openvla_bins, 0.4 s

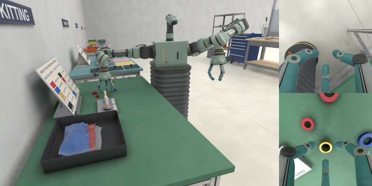R -248 -19 1276, 5 93 37, 81 -25 54, 52, tips 0 -34 147, 29 17 147, -29 17 147. L 517 -97 1113, 6 98 20, 5 20 -98, 38, tips 0 27 146, 23 -13 146, -23 -13 146. Base. Camera 481, -5 -93 -37

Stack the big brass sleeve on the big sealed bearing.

128 139 132 128 127 128 93 128 128 128 128 128 128 128 128 128 128 128 128 128 128 128 67 128 128 128 128 128 128 128 128 128 128 128 128
